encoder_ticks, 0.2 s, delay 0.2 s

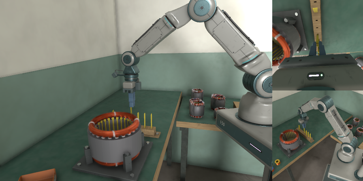R joints 12 36 -14 94 10 51 -5, 570 -205 156, 1 0 -100, -43 -90 0, 9. Torso joints 492. Base. Camera 650 639 459, -12 -96 -27, -99 13 -4
2188,2456,1894,3115,2167,2626,1997,9,492,0,0,2048

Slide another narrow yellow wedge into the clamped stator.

2159,2405,1897,3011,2136,2782,2008,0,492,0,0,2048
